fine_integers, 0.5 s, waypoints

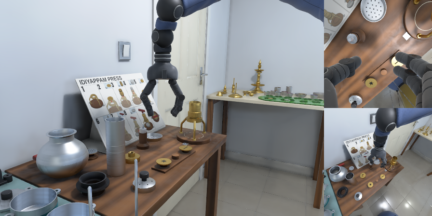R 692 -154 154, -1 -1 -100, -72 -69 1, 65, tips 0 -45 177, 15 43 178, -15 43 178. Base. Camera 183 575 355, 56 -80 -21, -82 -58 1
69200,-15358,15389,28792,-12309,-73,6505,0,-4454,17677,1517,4311,17823,-1517,4292,17809,0,0,0

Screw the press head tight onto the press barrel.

71854,-663,7696,30718,-6655,-42,6582,0,-4517,17680,1517,4349,17827,-1517,4366,17812,7,4,5
